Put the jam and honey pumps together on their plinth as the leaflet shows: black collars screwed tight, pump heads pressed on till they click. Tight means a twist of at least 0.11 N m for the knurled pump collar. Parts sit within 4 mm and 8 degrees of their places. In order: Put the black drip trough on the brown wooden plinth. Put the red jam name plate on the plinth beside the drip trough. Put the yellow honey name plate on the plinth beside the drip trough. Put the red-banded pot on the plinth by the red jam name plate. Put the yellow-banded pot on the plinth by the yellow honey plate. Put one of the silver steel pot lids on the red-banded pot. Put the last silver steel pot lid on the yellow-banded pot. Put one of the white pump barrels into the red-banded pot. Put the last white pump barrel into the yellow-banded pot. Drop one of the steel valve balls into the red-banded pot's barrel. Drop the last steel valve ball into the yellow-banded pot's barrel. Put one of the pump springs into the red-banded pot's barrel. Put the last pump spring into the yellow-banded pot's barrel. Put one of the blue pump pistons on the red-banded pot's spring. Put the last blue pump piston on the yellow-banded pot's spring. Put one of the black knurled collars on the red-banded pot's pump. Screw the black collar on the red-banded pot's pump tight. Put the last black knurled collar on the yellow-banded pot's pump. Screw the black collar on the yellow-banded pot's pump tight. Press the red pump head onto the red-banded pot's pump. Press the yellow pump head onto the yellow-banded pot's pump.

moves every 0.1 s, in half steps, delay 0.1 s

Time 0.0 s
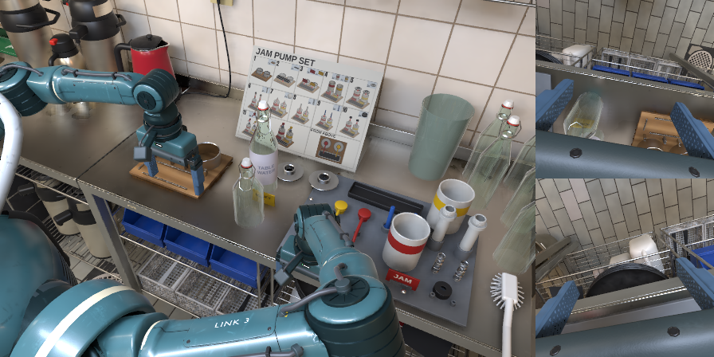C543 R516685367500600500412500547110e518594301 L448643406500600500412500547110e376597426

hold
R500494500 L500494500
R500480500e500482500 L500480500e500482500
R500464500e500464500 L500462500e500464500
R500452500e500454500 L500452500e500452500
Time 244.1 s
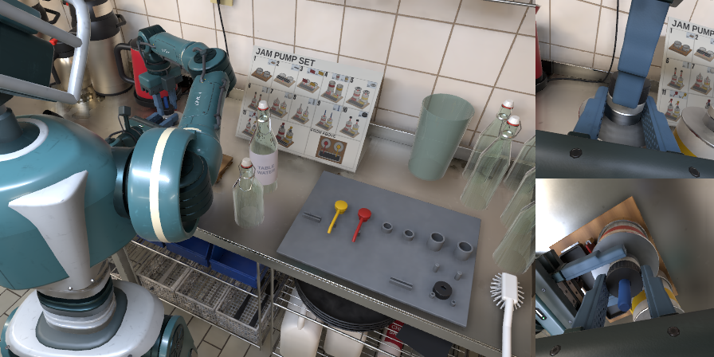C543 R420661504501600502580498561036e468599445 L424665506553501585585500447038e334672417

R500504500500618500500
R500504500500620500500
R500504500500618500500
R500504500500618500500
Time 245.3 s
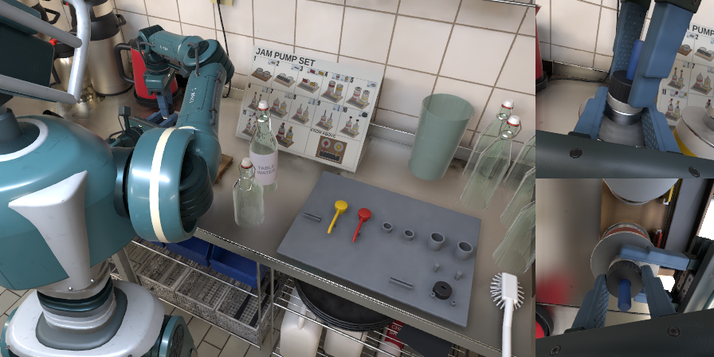C543 R420661504501600502477502403036e466594444 L424665506553501585585500447038e334672417

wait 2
R502500500500500500500
R502498500500500500514
hold
R500496500
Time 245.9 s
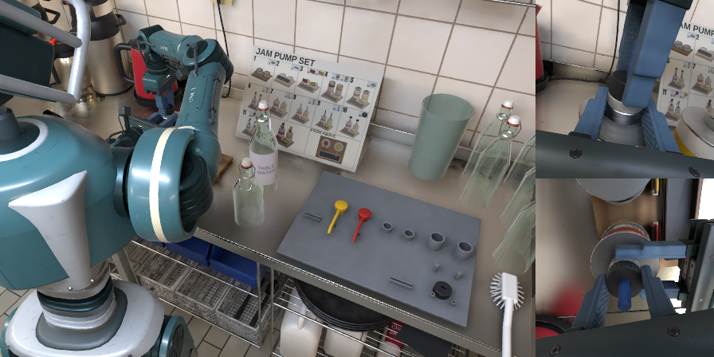C543 R420661504501600502471502404036e466594444 L424665506552501585585500448037e334672417

hold
R500498500
hold
hold
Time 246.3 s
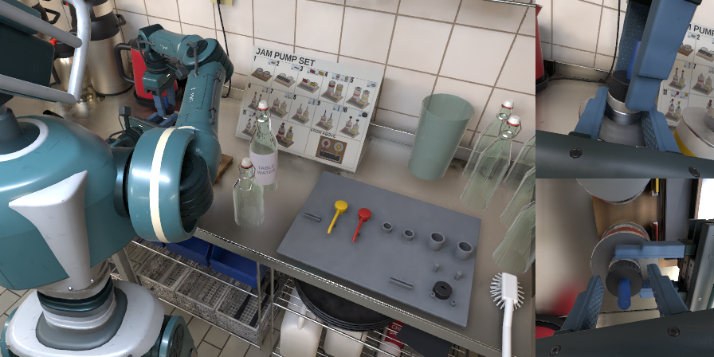C543 R420661504501600502471502404050e466594444 L424665506552501585585500448037e334672417

hold
R500470500 L498500501
R503438495500496500500 L495500503
R518412478500478502500
R534410453500456502500 L498500500502500500523
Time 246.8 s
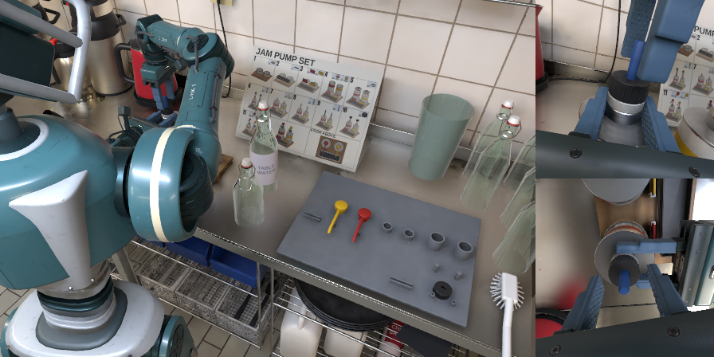C543 R421650502501600501477502403050e469588443 L423665506552501585585500448037e334672417

R557422428499434504500
R572442409499416506500 L500502500500500500500
R583454399499408506500 L500500500
R587458398499408504500
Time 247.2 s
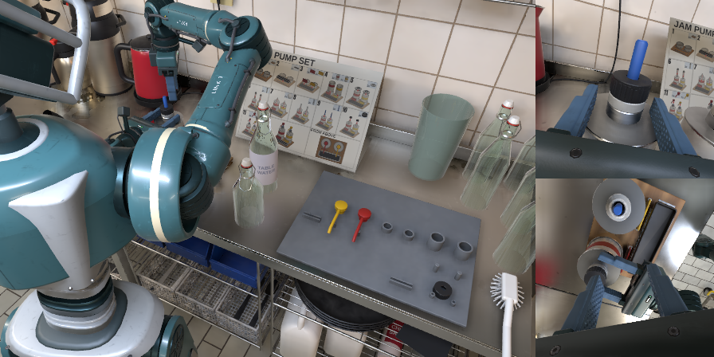C543 R435636485498600501532501405050e493579433 L423666506552501585585500448060e334672416

R595466402501410502500
R600476406501414502500
R604488413503422503500e605518409
R604496423505432503503e594526406 L500500498
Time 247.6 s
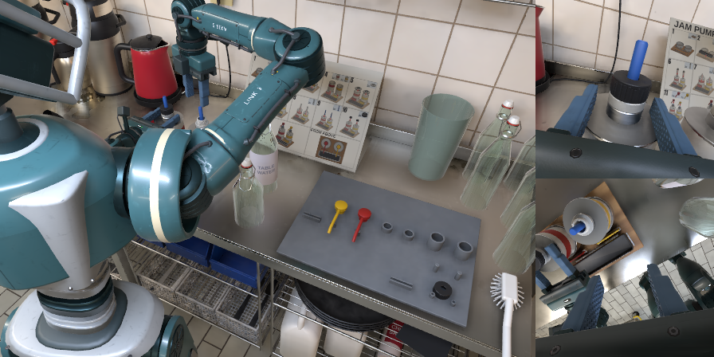C543 R456631466497600501580503440050e516580416 L423666506552501585585500448060e334672416

R585502441505450503500e572530419 L494496490
R565504456503464503500e551528437 L487492478
R561510464503470503500 L476490465
R572514460505468503504 L470488455
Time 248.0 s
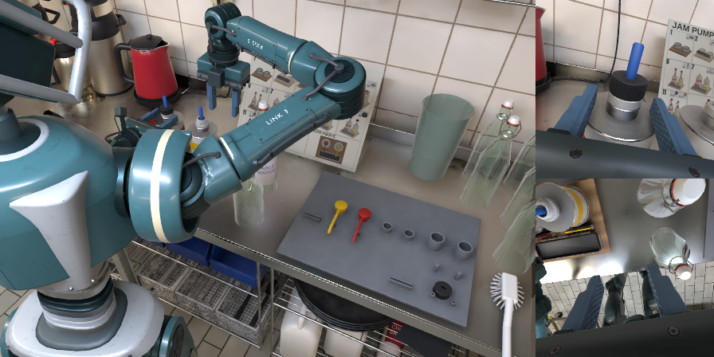C543 R472631456494600504594507467053e529586401 L420664502552501585585500448060e330672415

R595524452505462503500 L471488451
R613534446505456503500 L476488457
R620544448506456501500 L486494474
R622548450506460500500
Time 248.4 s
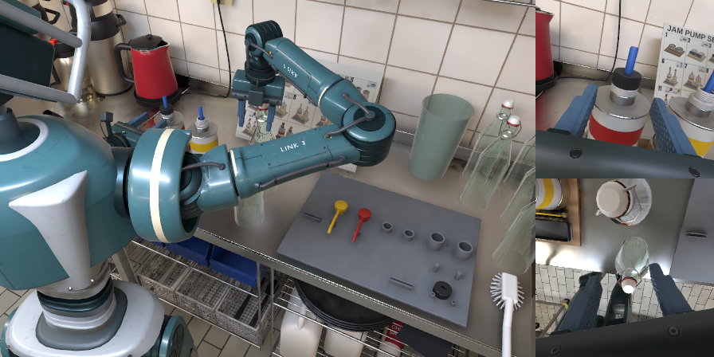C543 R494638446491599505600509497054e538599380 L415662493552501585585500448060e323673410

R620552456506464500500 L500500500
R617556459505466497503
R601552468503472495500
R582542475503478495500
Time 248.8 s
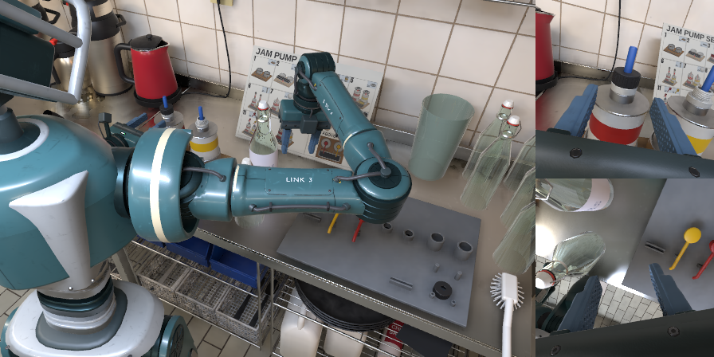C543 R518648438491599506598507521057e539608361 L416662493552501585585500448060e323673410

R566534482503482497500e493524463
R563534481503484497500e495522470
R581542473505480495500
R601554459505472495500
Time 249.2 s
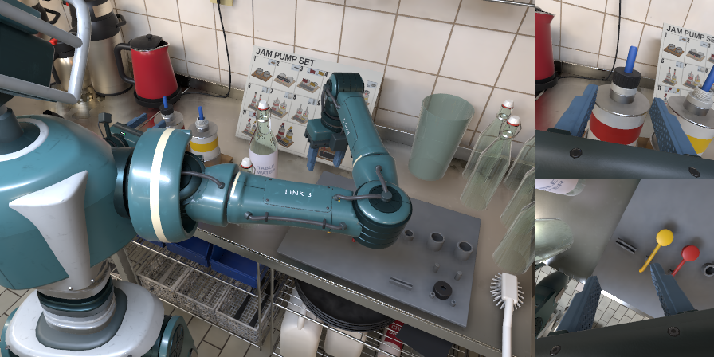C543 R533656433493600507594504534057e538613354 L415662493552501585585500448060e323673410

R612556448505468495500
R612556439503466495500e487520460
R608552430501462494500
R604546423501460494500
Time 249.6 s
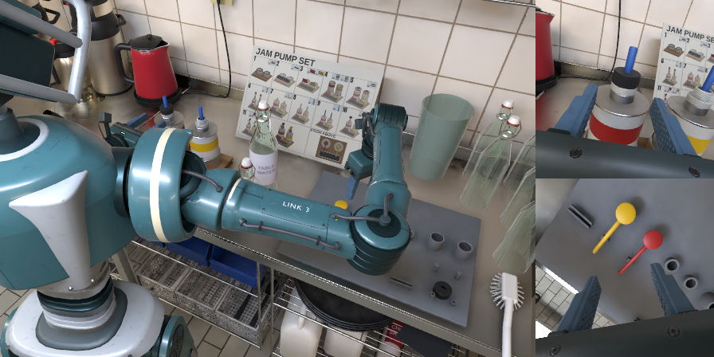C543 R557668422494600507583501556057e536616345 L415662493552501585585500448060e323673410

R599540409500458494500
R593534402500456492500e486512466
R585528393498456491500e484514465
R579526392496458491500e484510467
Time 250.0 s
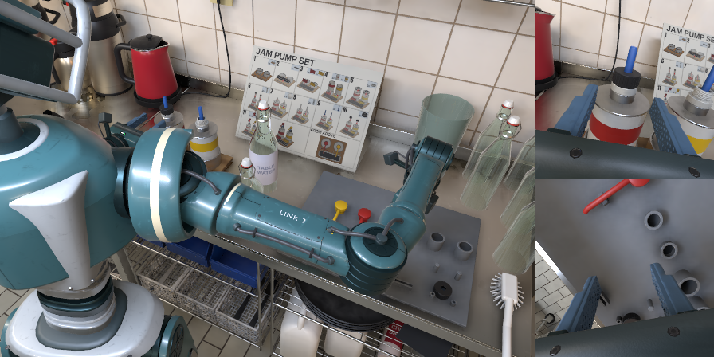C543 R577675401497600504562498579057e533618338 L415662493552501585585500448060e323673410

R575524397496460491500e489504477
R569526404496464493500e493502486
R558526424498474493500
R543524443499484496500
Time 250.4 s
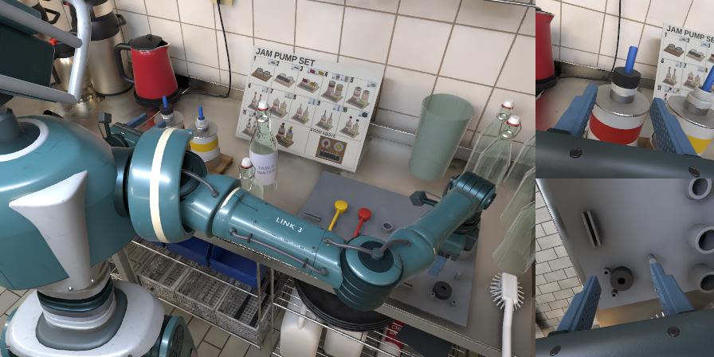C543 R592680382502600501540498592057e531619334 L416662493552501585585500448060e323673410

R524516469499492498500
hold
hold
hold
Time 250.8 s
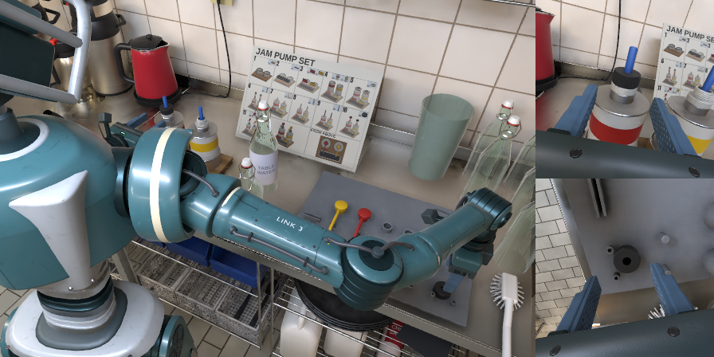C543 R595683378502600500537499593057e531619335 L415662493552501585585500448060e323673410

hold
hold
R502524500
R503546503
R503554503500498498500
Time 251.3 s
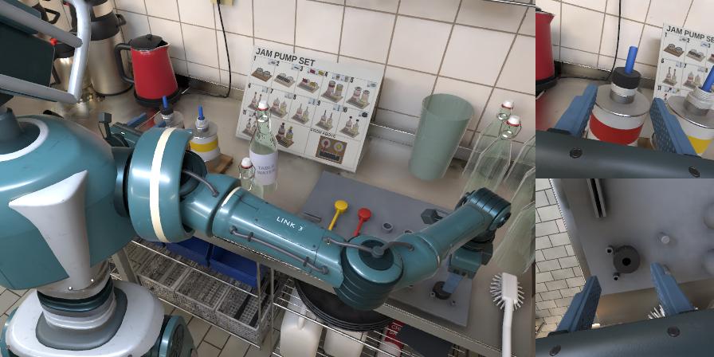C543 R595686378502600500537499593057e532620336 L415662493552501585585500448060e323673410

R503548503
R500542502
R500536502e503514511
R500522500
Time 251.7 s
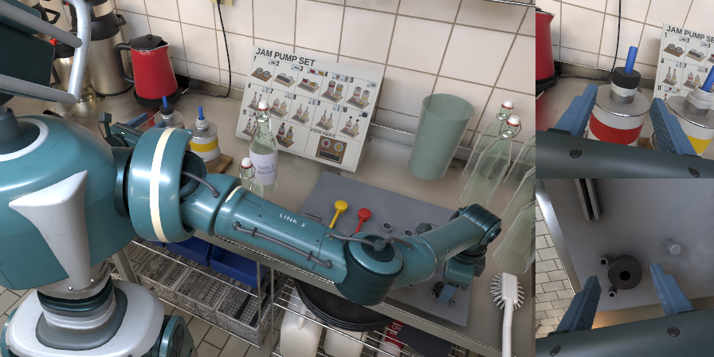C543 R596696379503600500536498593057e532621338 L415662493552501585585500448060e323673410

R500508500
hold
R500500500500500500460
R500500500500500500460
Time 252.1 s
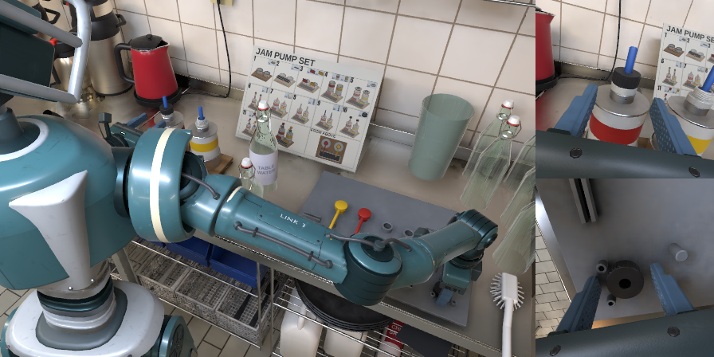C543 R596697379503600501536498593057e532622338 L415662493552501585585500448060e323673410

R500500500500500500460
R500500500500500500460
R500500500500500500462
hold
